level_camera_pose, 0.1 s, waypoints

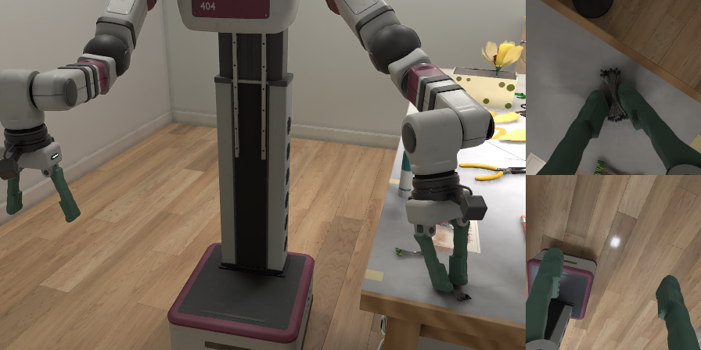R -382 402 727, 0 100 0, -97 0 23, 100. L 271 421 562, 17 93 -34, -89 0 -46, 14. Camera 438, 0 42 91, 100 0 0
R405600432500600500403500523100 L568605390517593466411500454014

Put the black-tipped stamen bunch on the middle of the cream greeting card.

L568605391517593467411500454008
